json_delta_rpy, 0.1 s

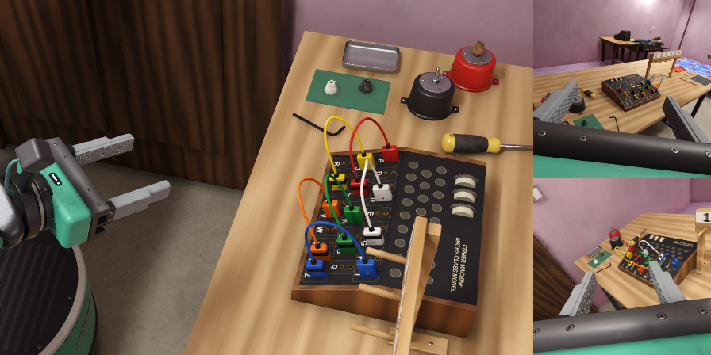R 561 -368 319, 72 65 -22, 64 -76 -16, 68. L 576 317 366, 66 -75 -7, -75 -65 -7, 110. Camera 722 -958 925, -2 69 -72, 100 5 2

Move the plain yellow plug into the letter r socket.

{"right": {"position": {"x": 8.5, "y": 17.4, "z": -11.6}, "rotation": {"roll": -0.7, "pitch": 1.0, "yaw": -2.2}, "grip": 0.52}}
